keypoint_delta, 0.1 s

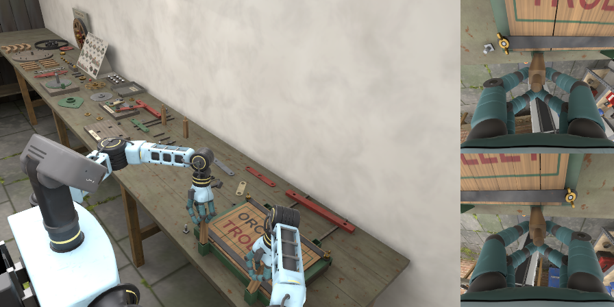R 107 825 667, -23 97 1, 61 16 -78, 16, tips 18 -16 130, 19 16 130, -19 5 126, -19 -6 126. L -77 824 886, -3 97 -23, 65 -16 -74, 16, tips 19 16 130, 19 -16 130, -19 -5 127, -19 5 127. Base. Camera 1797, 2 53 85, 100 -3 0

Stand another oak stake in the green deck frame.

R480503502531507487514500510t500518493i500470484m500484491r500516490 L499503480491507531511500510t500483493i500530484m500516491r500484491
